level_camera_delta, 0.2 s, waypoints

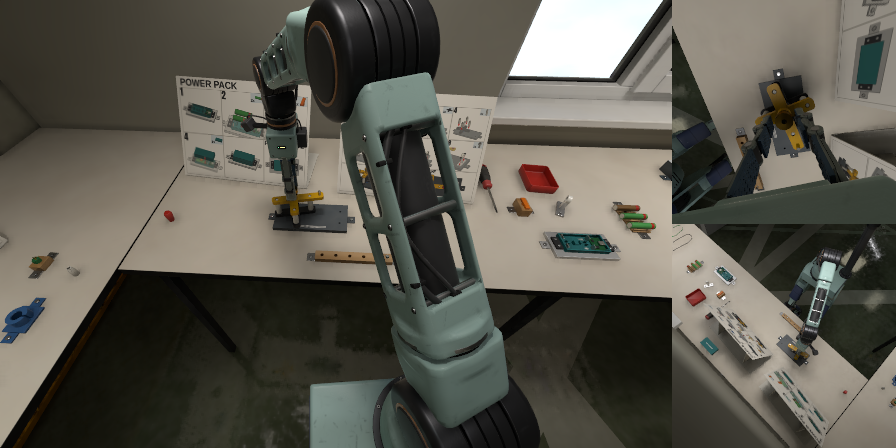R -116 504 560, 0 100 -1, -2 0 100, 40. Base. Camera 1428, 0 76 65, 100 0 0

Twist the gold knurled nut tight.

R500499500500390500500 B500501500
